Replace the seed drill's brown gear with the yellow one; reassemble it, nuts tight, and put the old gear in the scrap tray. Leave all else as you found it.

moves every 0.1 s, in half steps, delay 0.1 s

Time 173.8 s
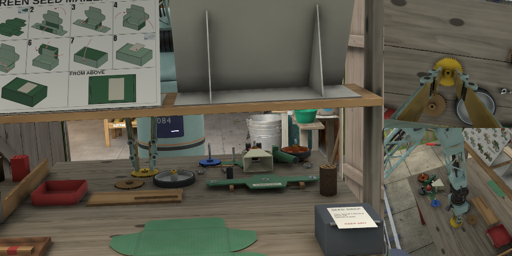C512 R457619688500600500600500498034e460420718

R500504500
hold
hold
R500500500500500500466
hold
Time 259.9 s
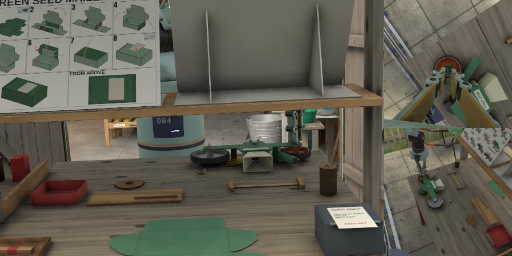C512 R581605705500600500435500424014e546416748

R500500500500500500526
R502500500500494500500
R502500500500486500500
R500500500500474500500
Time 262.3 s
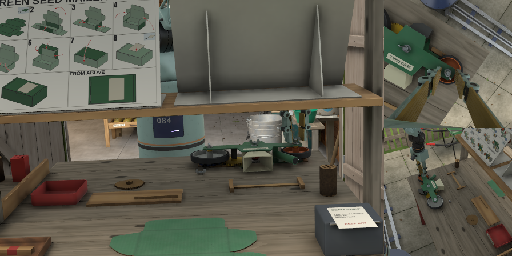C512 R581605705500600500590500545041e546416748

R500500500500424500500
R500500500500422500500
R500500500500422500500
R500500500500422500500
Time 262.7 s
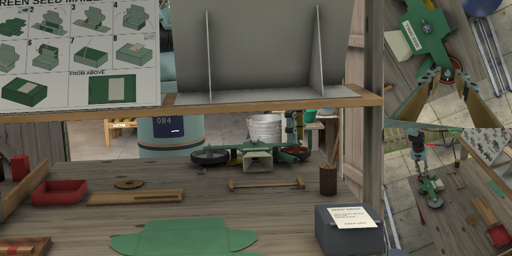C512 R581605705500600500542500591041e546417748

R500500500498422500500
R500500500498422500500
R500500500500422500500
R500500500500424500500
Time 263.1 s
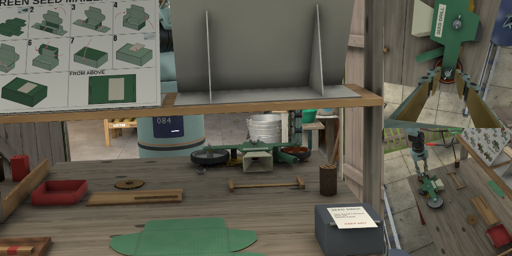C512 R581605705500600500490500600041e547416748

R500500500500422500500
R500500500500422500500
R500500500500422500500
R500500500500424500500
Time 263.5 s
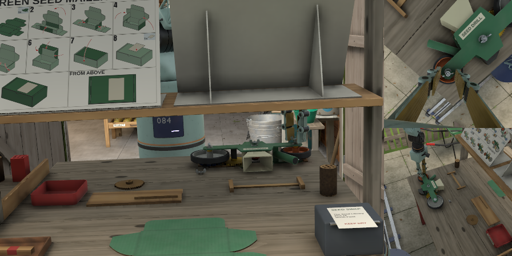C512 R581605705500600500435500576041e546416748

R500500500500422500500
R500500500500422500500
R500500500500422500500
R500500500500422500500
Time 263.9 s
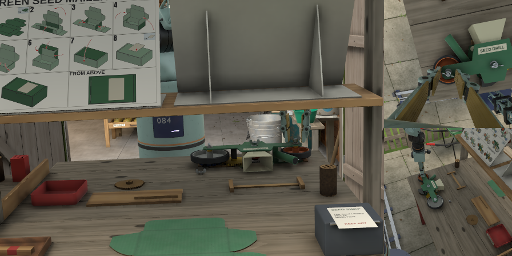C512 R581605705500600500402500519041e546416748

R500500500500422500500
R500500500500422500500
R500500500500434500500
R500500500500464500500
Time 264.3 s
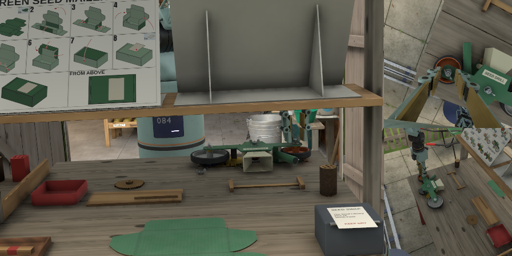C512 R581605705500600500406500466041e546416748

R500500500500490500500
hold
hold
R500500500500500500460
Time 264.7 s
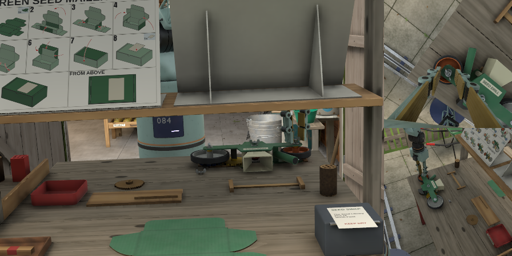C512 R581605705500600500413500451041e547416748

hold
hold
hold
hold
hold
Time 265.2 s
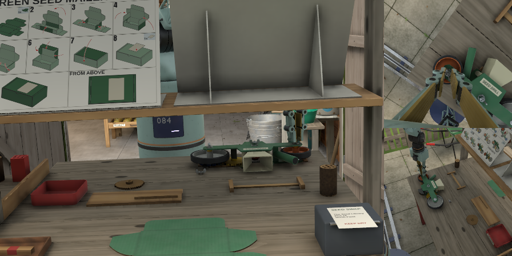C512 R581605705500600500413500451015e547417748

hold
hold
R500500500500512500500
R500500500500542500500
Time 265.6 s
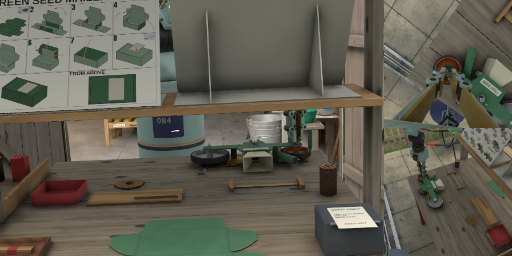C512 R581605705500600500412500452015e547417748

R500500500500568500500
R500500500500580500500
R500500500500580500500
R500500500500580500500
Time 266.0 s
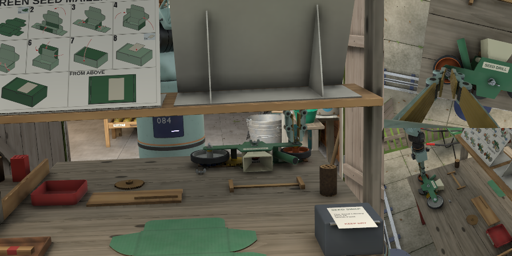C512 R581605705500600500400500502015e546417748

R500500500500580500500
R500500500500580500500
R500500500500582500500
R500500500500582500500
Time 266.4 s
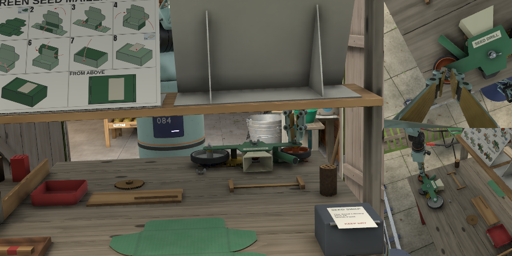C512 R581605705500600500425500567015e546416748

R500500500500580500500
R500500500500580500500
R500500500500580500500
R500500500500580500500
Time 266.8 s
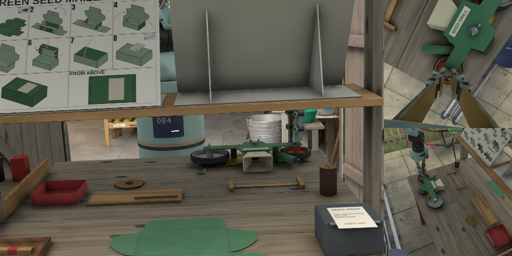C512 R581605705500600500471500596015e547416748

R500500500500580500500
R500500500500580500500
R500500500500580500500
R500500500500582500500
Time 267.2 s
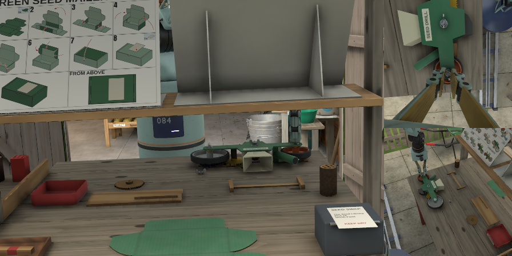C512 R581605705500600500532500595015e547417748

R500500500500580500500
R500500500500580500500
R500500502500580500500
R500500502500580500500
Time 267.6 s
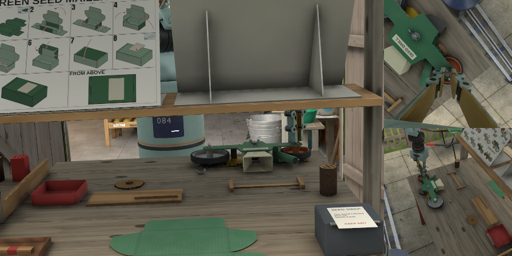C512 R581605705500600500585500552015e547417748

R500500500500582500500
R500500500500580500500
R500500502500580500500
R500500502500580500500
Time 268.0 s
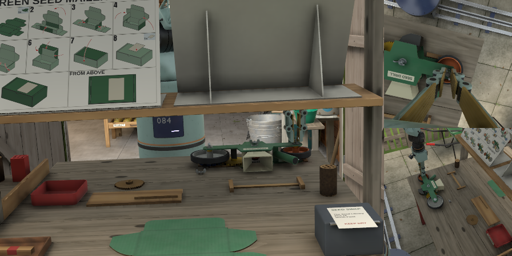C512 R581605705500600500600500500015e547417748

R500500502500580500500
R500500500500580498500
R500500500500580500500
R500500500500580500500
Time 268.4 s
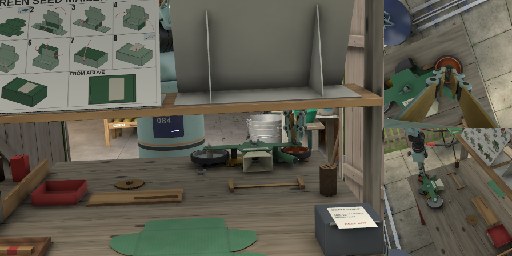C512 R581605705500600500581500441015e547417748

R502500502500580498500
R500500502500582498500
R500500500500580500500
R500500500500580500500
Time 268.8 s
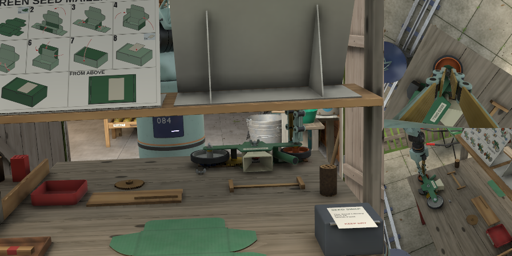C512 R581606705500600500531500405015e546417748

R502500500500580500500
R502500500500580500500
R502500500500580500500
R500500500500580500500
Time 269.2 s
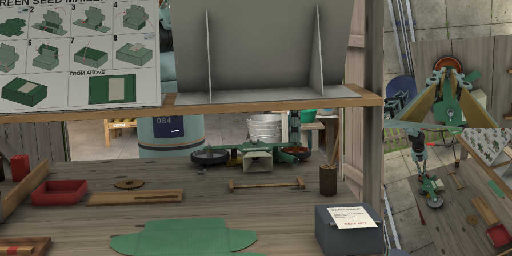C512 R581606705500600500470500405015e547417748

R500500500500570500500
R500500500500540498500
hold
hold
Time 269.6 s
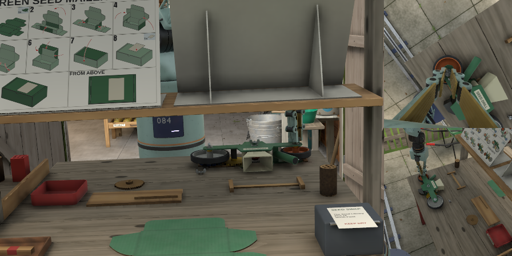C512 R581606705500600500434500425015e546417748

R502500500500494500526
R502500500500486500500
R500500500500474500500
R500500500500460500500
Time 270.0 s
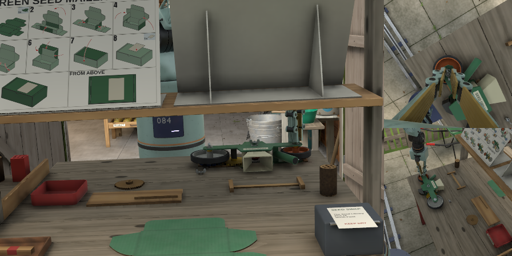C512 R581606705500600500443500418029e547417748

R500500500500444500500
R500500500500428500500
R500500500500422500500
R500500500500422500500
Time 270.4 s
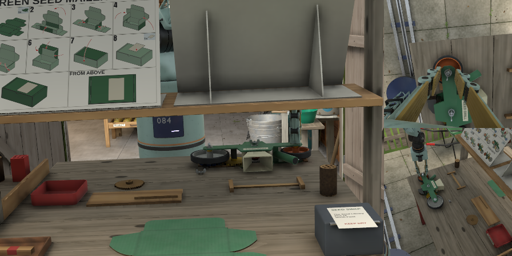C512 R581606705500600500491500400041e547417748

R500500500500422500500
R500500500500422500500
R500500500500424500500
R500500500500424500500
